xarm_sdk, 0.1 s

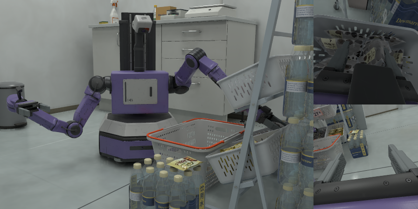R 425 -502 374, 70 71 -7, 71 -71 -4, 94. L 588 619 305, 68 58 -44, 65 -76 0, 70. Camera 1914 -118 665, -98 12 -18, 12 99 0
right.set_servo_cartesian([425.1, -502.3, 373.7, -149.3, -85.4, 14.3])
right.set_gripper_position(850)
left.set_servo_cartesian([587.8, 618.9, 305.0, 179.6, -63.8, 41.0])
left.set_gripper_position(636)

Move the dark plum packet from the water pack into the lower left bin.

right.set_servo_cartesian([425.1, -502.3, 373.7, -149.4, -85.4, 14.4])
left.set_servo_cartesian([571.8, 602.7, 313.8, 180.0, -64.0, 40.4])
left.set_gripper_position(637)
